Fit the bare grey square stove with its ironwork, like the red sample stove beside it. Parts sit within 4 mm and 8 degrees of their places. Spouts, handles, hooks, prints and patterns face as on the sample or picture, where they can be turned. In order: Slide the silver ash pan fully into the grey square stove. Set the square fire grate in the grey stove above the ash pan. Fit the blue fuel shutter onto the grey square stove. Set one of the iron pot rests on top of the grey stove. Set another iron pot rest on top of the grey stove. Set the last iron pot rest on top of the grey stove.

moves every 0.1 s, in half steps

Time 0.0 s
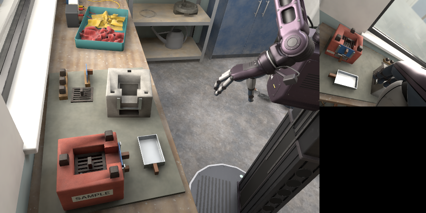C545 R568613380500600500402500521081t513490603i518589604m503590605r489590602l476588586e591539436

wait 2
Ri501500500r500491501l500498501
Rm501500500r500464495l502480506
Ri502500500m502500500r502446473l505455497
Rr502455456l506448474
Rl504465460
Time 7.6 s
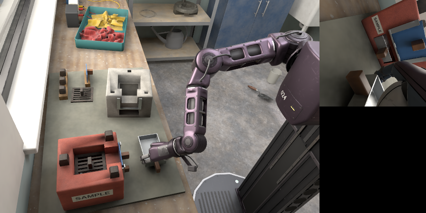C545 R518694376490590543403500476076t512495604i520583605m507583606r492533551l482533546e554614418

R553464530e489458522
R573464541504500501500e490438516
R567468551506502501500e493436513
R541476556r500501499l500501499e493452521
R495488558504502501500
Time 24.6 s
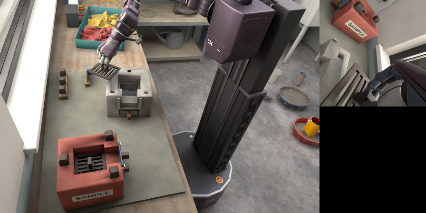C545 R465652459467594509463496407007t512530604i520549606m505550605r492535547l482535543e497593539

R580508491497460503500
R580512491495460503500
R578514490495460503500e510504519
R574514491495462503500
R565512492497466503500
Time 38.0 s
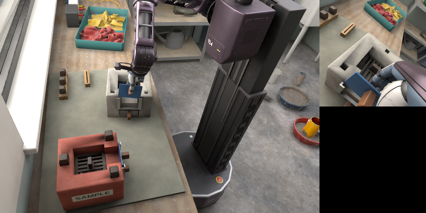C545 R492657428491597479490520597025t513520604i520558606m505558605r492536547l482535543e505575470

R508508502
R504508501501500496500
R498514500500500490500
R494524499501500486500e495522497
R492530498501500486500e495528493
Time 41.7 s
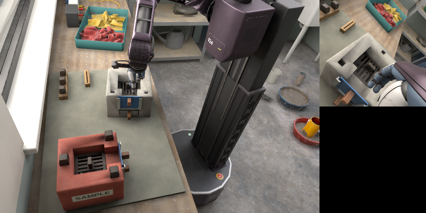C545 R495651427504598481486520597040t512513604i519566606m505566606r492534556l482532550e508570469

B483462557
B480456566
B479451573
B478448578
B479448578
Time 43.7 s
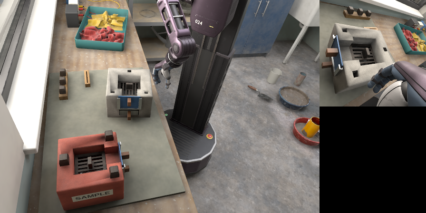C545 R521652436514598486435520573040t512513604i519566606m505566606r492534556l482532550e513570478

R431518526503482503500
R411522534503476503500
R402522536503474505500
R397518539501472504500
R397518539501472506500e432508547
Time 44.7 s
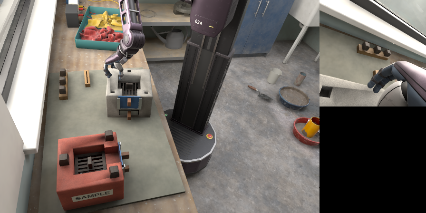C545 R471661453511599496407512536040t512513604i519566606m505566606r492534556l482532550e484573499

R397510539501472506500e439534573
R395512539501472506500e442542577
R397512539503472507500e448548581
R397516539501472506500e452560580
R400522537501472506500e461564575
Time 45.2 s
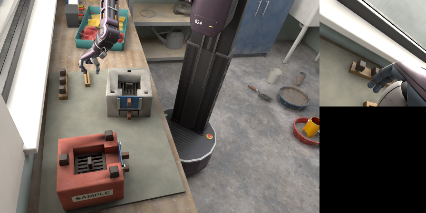C545 R444665463507600499401507513040t512513604i519566606m505566606r492534556l482532550e470584518

R400530537501470506500e471564569
R402536536499470506500e478566563
R406544535499470506500
R408548535499472506500
R416550531499474506500e499546516
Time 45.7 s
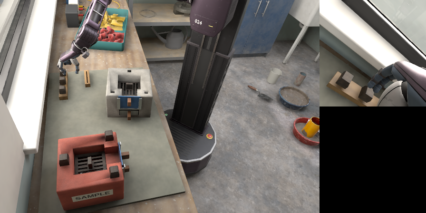C545 R420675472503600501401503488040t512513604i519566606m505566606r492534556l482532550e465598531

R429546523497476505500e500550510
R449536518497482505500e502536502
R469524510497488503500e503522497
R487510501
R498504502
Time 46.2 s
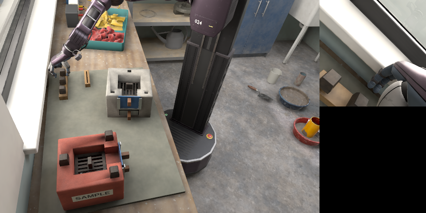C545 R409682475500600500403500476040t512513604i519566606m505566606r492534556l482532550e465606531

hold
R502500500
hold
hold
hold
R506506499
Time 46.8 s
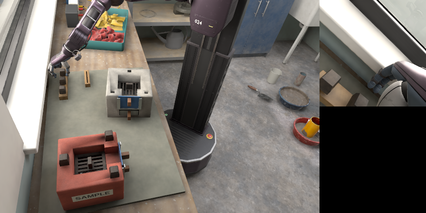C545 R409682475500600500403500477040t512513604i519566606m505566606r492534556l482532550e465606531

R507514497500498500500t500505500i500494500m500494500
R507528497
R505534497i500494500
R502532498t500504500i500494500m500494500
R502522500t500504500i500494500m500494500
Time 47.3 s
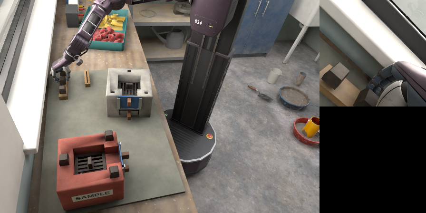C545 R410689474500600500403500476028t513518604i519559606m505559606r492534556l482532550e466610528

R504512501t500504500i500493500m500494500
Rt500499500i500497500m500499500
Rt501507498i500495498m500496498r500500499
Rt501516496i499491497m500492497r500500497l500501498
Rt502521494i499488496m500490496l501500498
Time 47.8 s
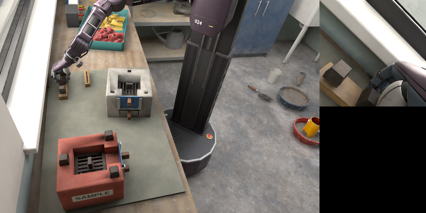C545 R409691474500600500403500476023t513520604i520556606m505556605r492534555l482533549e467611528

R504498501
Rt502520494i498488496m499489496r500500498l501500498
Rr500500498
Rr500500498l500500498
R504492501
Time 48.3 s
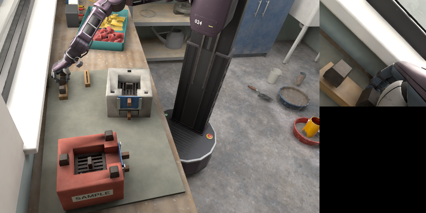C545 R410691474500600500403500476022t513521604i520555605m505555605r492533551l483533546e467611528

R504478501r500500498l500500498
R509462498
R516446493500502500500
R532434484m500490496r500501498l500501499
R551424472500504500500
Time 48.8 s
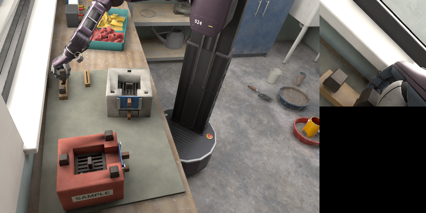C545 R412682473500600500403500477022t513521604i519555605m505555605r492534549l482533544e465605531

R565416463500506500500
R570416460500506500500
R573418457500506500500
R578424454500506500500t502521493r499501499l500501499
R585434449500506500500
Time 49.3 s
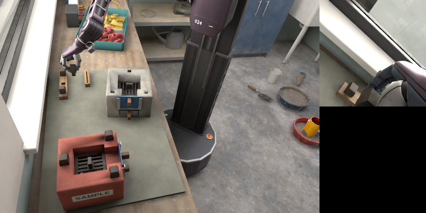C545 R429662463500600499402500481022t513521604i519555605m506555605r492534548l482534544e465595531

R590446446500506500500e511466457
R596462443500506498500e517464440
R598476444500508498500e524464429
R601488442500508500500e531464423
R601494440500506500500e541462415
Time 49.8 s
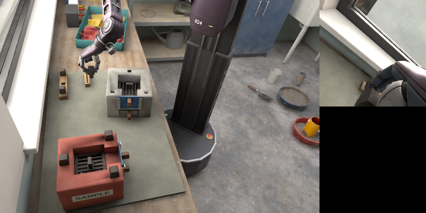C545 R452654449500600499401500487022t513521604i519555605m506555605r491535547l482535543e470586517

R599500442500504500500e547466416
R589506448500506500500e550474421
R570512460e543488436
R549512474e530498455
R528508486500502500500
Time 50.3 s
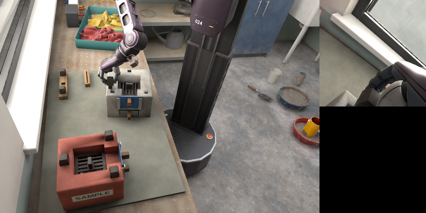C545 R471656438500600500400500491022t513521604i519555605m506555605r491535547l482535543e480581500

R513502495
R509498498
hold
R504498501
hold
hold
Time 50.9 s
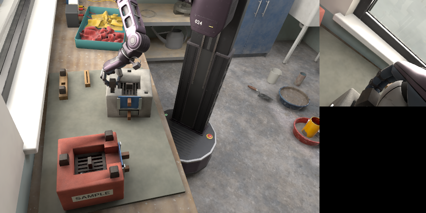C545 R473657437500600500400500492022t513521604i519555605m506555605r491535547l482535543e481582498

R500500498502500498500
R498502498503502497500
R500506498
R502512500502500500500
R504516501
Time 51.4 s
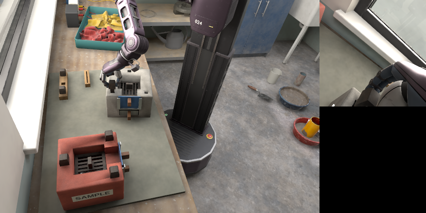C545 R472659437501600502400501492022t513521604i519555605m506555605r491535547l482535543e482583497

R502518500
R502520500
R502524500
R504520501
R504512501
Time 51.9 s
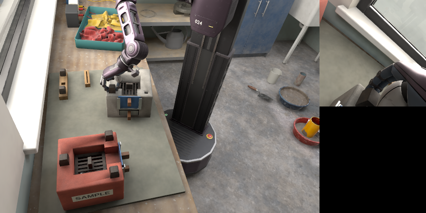C545 R472665437501600502400501492022t513521604i519555605m506555605r491535547l482535543e482587496

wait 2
R502502500t501516496i499492498m499493497r500501500
R502504500t500505499i500497499m500497499
R502502500t500499500i500501500m500501500r500499500
R502496500t500497500i500503500m500503500r500499500
R502484500t500495500i500505500m500505500
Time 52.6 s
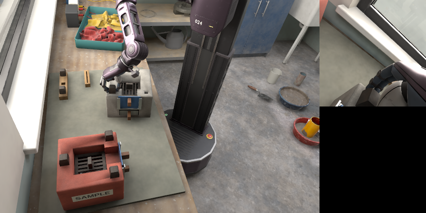C545 R472665436501600502400501492026t512518604i520557605m506557605r491535547l482535543e482587496

R502468500t500492500i500511500m500511500r500500503l500500502
R503452503i500508500m500508500r500499503l500499503
R499446506500498500500t500497500r500499506l501498505
R482460519l500499503
R462480535500498500500t500501500l500500503
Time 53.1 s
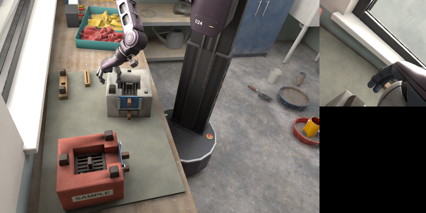C545 R470655439501600502400501491041t512512604i520566605m506566605r491533553l482533547e480581499

R437494554500496500500t500501500r500500502l500500501
R420496568498494500500r500500502l500500501
R412498577498494500500l500500501e457496587
R409500580500494500500
R409506578500494502500l501500501e463520592
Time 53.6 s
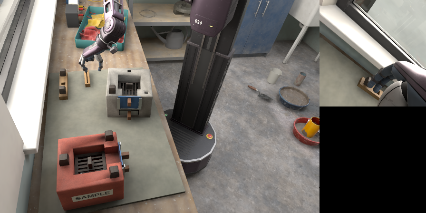C545 R448655456501600501401502486040t512513604i520566605m506566605r491533555l481533549e470580518

R410512576500494502500e465542595
R412522577500494502500e470558592
R412530575e480556584
R416544574500494502500e487556571
R419554570500494502500
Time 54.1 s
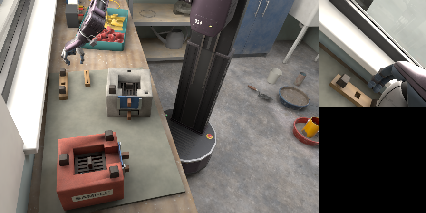C545 R426663474501600501402501481040t512513604i520566605m506566605r491533555l482533549e464592539

R422564567500494502500
R425570563498494500500
R432570559498494500500
R439564552
R457546538500498502500
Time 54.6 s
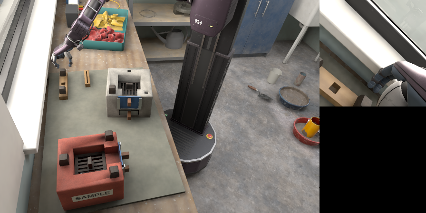C545 R408679489501600500403501477040t512513604i520566605m506566605r491533555l482533549e464601544

R474528523500498502500
R489512512500498502500
R497504505e501512504
R500500502e501510504
hold
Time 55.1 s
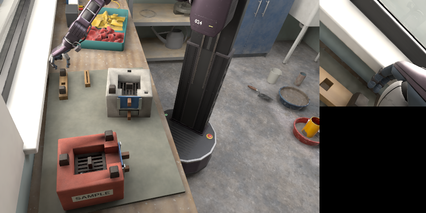C545 R405682491500600500403500476040t512513604i520566605m506566605r491533555l482533549e464605544

hold
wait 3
R505506497
R505514495t500505500i500495500m500495500
R505528497
R504534499t500505500i500495500m500495500
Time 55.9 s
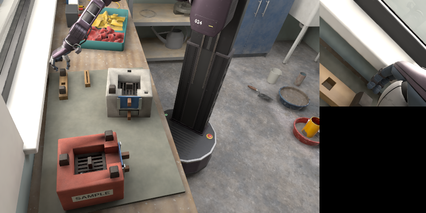C545 R406685490500600500403500476034t512516604i520562605m506563605r491533555l482533549e464607543

R504532501t500504500i500495500m500495500
R502522500t500504500i500495500m500495500
R502512500t500504500i500495500m500495500
Rt500504500i500495500m500495500
Rt500501500i500499500m500499500
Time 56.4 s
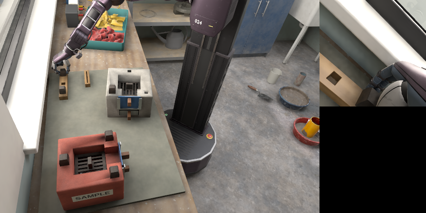C545 R406690490500600500403500476024t512520605i520556606m506556606r491533555l482533549e465610540

Rt501509498i500496499m500496498r500500499
Rt502517495i499492497m499493496r500500497l500500498
Rt502521493i499490497m499491496
hold
Rt502520494i499489497m500490497r500500498l501500498
Rr500500498
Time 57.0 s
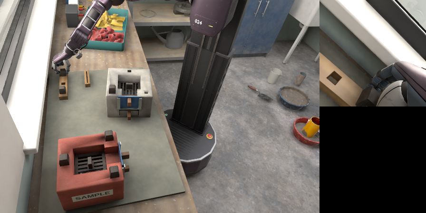C545 R406691490500600500403500476022t513522604i520556605m505556605r492533552l482533547e465610540

R504490501r500500498l501500498
R504478501
R509462498500498500500r500500498l500500498
R518450492500492500500
R538444484500484500500
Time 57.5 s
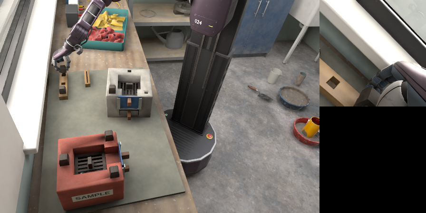C545 R408684489500600500404500473022t513522604i520556605m506556605r492533549l482533544e464606543

R561440472500474500500r500501498l500501499
R580436462500466500500
R587434458500462500500
R591432456500460500500
R592432455500462500500
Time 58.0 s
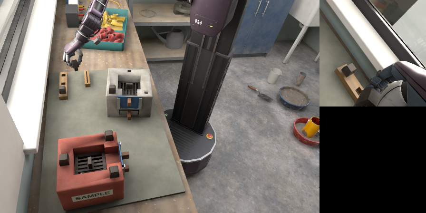C545 R427668480499600500416499446022t513521604i520556605m506556605r492534548l482534544e464599553

R594438455500462498500
R597444451500460498500e502476500
R599450450500458498500
R601458448500458500500
R604468447500458500500
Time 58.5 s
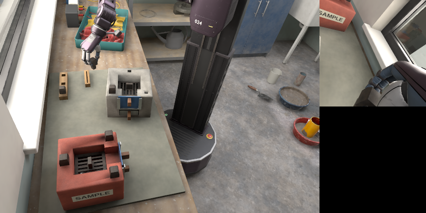C545 R451656468499600500439500421022t513522604i520556605m506556605r492534548l482534544e464594553

R608478446500458500500
R608486448500460498500
R608494448498462498500e499490451
R608498448498462498500e503486439
R608498448500462500500
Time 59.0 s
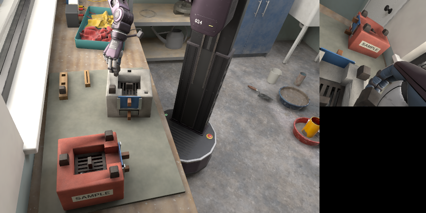C545 R477654455500600500469500405022t513522604i520556605m506556605r492534548l482534544e464591541

R608500448500460500500
R608498446500460500500
R603504449498462500500
R594510453500466500500
R576512463500472500500
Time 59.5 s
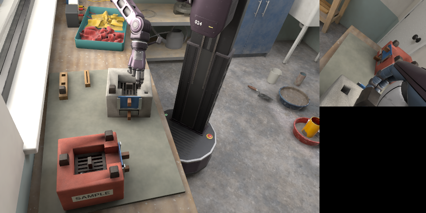C545 R501655443499600500500500400022t513522604i520556605m506556605r492534548l482534544e467591523

R555512475500480498500
R532506486498488498500
R517502496498494500500
hold
hold
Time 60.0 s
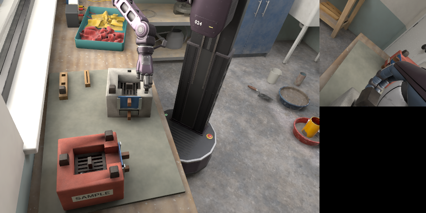C545 R507657440500600499508499400022t513522604i520556605m506556605r492534548l482534544e469592517

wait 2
R503500497
R503502495502500502500
R503508495
R502512498
R504516501
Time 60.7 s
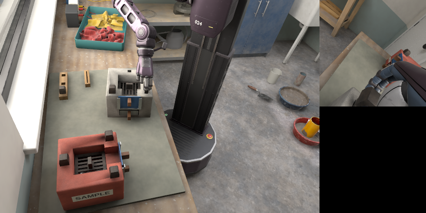C545 R507659439499600500508500400022t513522604i520556605m506556605r492534548l482534544e470593515

R504518501
R504522501
R502524500e501510496
R502518500
R502512500
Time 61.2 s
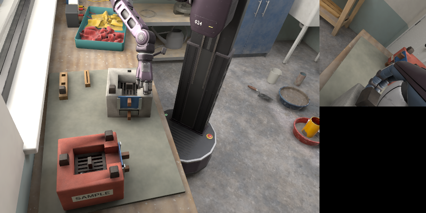C545 R507664439499600500508500400022t513522604i520556605m506556605r492534548l482534544e470596514

hold
hold
R502504500t502516496i498491498m499492497r500501500l500501499
Rt501505499i499497499m500497499l500500499
R502502500t500499500i500501500m500501500r500499500l500500501
R502498500t500497500i501503500m500504500r500499500l500499501
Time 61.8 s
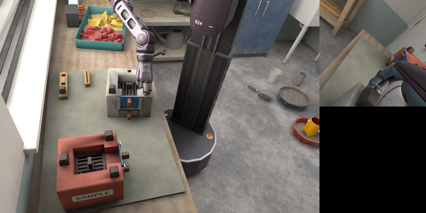C545 R507665439499600500508500400023t513520604i520556605m506556605r492535548l482535543e470596514

R502484500t500496500i501505500m500506500
R500468500500502500500t500492500i500510500m500510500r500500503l501499502
R487446503500510500500t500494500i499508500m500507500l501498503
R469430510500518500500i499505500r500500506l500499504
R444428514500530500500t500499500r500501504
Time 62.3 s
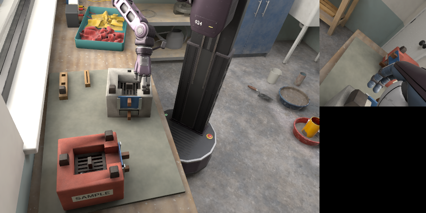C545 R504656440499600500502500400040t513513604i520566605m506566605r492533551l482533547e469591517

R422438520500538500500l500500502
R405462522500542500500r500500502e487482552
R394482524500542500500l500500501e487494552
R388496525500542502500l500500502e490498545
R388500527500542502500
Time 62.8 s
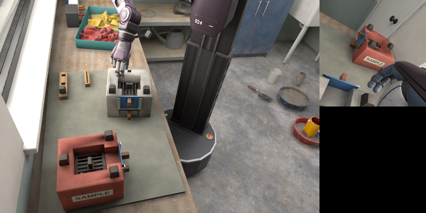C545 R480647445500600500468500405041t513512605i520566605m506566605r492534555l482533549e466587529

R388504525500542500500
R390508525500542500500
R396520524502542500500
R399530523502542502500
R403542522500542502500
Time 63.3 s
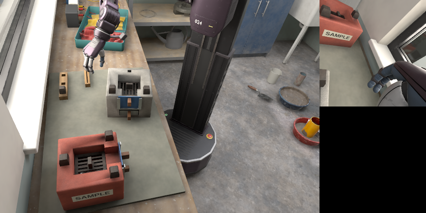C545 R453651451500600500437501423041t513512605i520566605m506566605r492534555l482533550e465590535

R405550520500542502500
R412560520500542502500
R414570518500542502500
R416576519500542502500
R420576519500540502500
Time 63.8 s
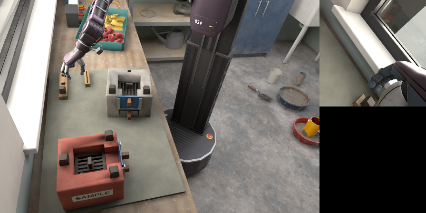C545 R430667456500600500413500450041t513512605i520566605m506566605r492534555l482533550e465599530

R424572518500538502500
R431566516500536502500
R448550511500528502500
R470532506500518502500
R485514503
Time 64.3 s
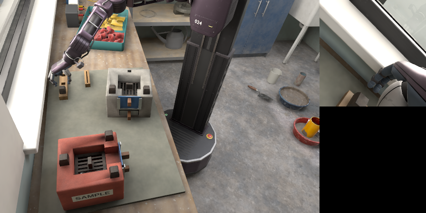C545 R414681459500600500403500475041t513512605i520566605m506566605r492534555l482533550e469610519

R496504501500504500500
hold
hold
hold
R504506499
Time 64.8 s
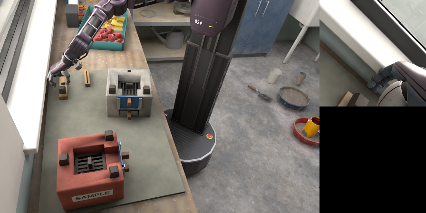C545 R413682459500600500403501477041t513512605i520566605m506566605r492534555l482533550e469611518

R504516499498498502500t500505500i500495500m500495500
R504528499
R504534501t500505500i500495500m500495500
R504532501t500504500i500495500m500495500
R502522500t500504500i500495500m500495500
